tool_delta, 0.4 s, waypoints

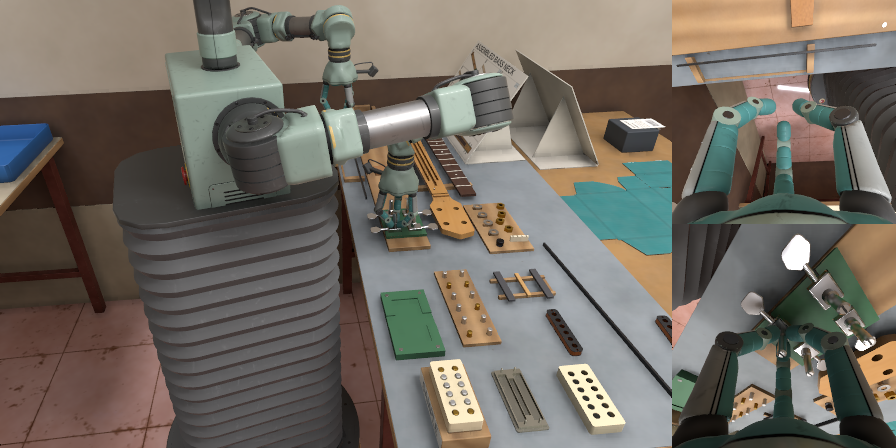R 130 667 1032, -2 100 -1, 94 2 34, 8, tips 0 -14 145, 11 5 145, -10 5 144. L 4 522 1376, 2 100 2, 50 0 -87, 23, tips 0 20 147, 17 -10 146, -17 -10 146. Base. Camera 709, -1 55 84, 100 2 0

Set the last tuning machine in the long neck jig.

R499500504501503500499t500499500i501500500m499500500 L500500500500500500499t500500500i500500500m500500500
